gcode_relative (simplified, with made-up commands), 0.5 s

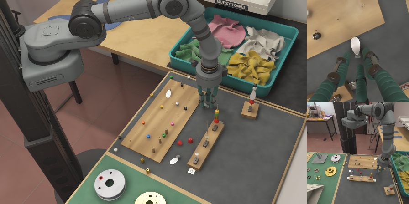R 598 -166 837, 0 0 -100, 53 85 0, 29. Base. Camera 185 -996 1908, 14 64 -75, 95 -31 -9

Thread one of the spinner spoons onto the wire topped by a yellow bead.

G91 G1 X-0.5 Y-0.7 Z-16.5
